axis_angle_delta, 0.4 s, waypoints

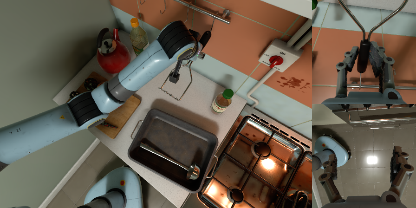R 508 -249 126, 21 23 -95, 70 -72 -2, 104. L 658 558 344, 38 41 -83, -75 66 -2, 24. Camera 519 202 846, -5 36 -93, 99 -13 -10

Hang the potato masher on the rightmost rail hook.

right position: 0.0 0.1 0.0
left position: 1.7 1.8 -3.2; rotation: 0.71 -0.71 0.01 26.0; gripper: 0.0
